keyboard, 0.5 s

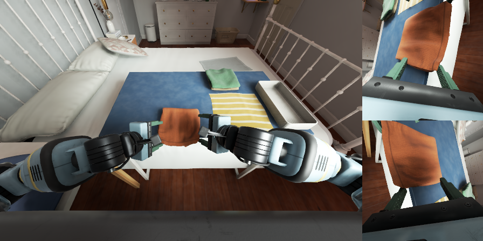R 78 384 266, -41 64 65, 2 -71 70, 86. L -84 393 247, 41 65 64, 0 70 -71, 76. Base. Head 0 52. Camera 1229, 0 78 62, 100 0 0

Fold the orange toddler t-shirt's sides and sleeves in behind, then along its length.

R> a3 f11 s11 x11 L> d1 f7 s6 x9
